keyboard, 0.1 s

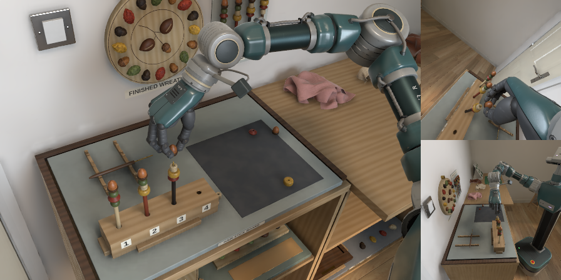R -45 555 589, 0 100 0, -85 0 -52, 10, tips 15 34 124, 24 58 126, 6 60 125, -10 43 55, -22 42 51. Base. Camera 785, 3 67 74, 100 -5 0

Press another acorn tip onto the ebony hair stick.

> f3 x10
